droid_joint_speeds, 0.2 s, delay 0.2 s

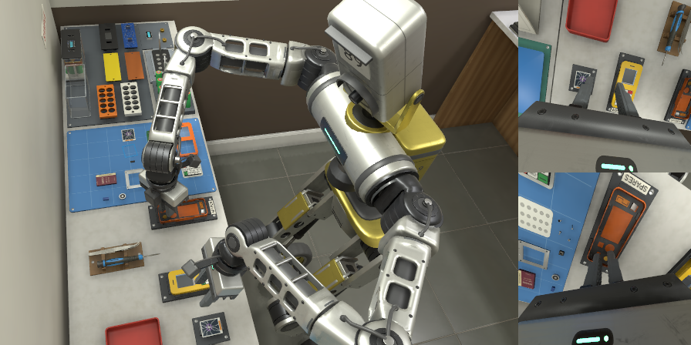R joints 95 25 -106 91 -84 79 32, 455 -90 34, -5 -2 -100, -53 85 1, 12. L joints 101 49 -104 122 -105 75 -109, 438 164 94, 34 -3 -94, -8 -100 0, 40. Torso joints 342. Base. Camera 572 534 1006, -30 -54 -78, -93 34 12

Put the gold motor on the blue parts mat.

[-0.02, -0.03, -0.03, -0.01, -0.05, -0.03, 0.08, 0.89, 0.00, 0.00, 0.00, 0.00, 0.00, 0.00, 0.00, 0.64, 0.000, 0.000, 0.000, 0.00]
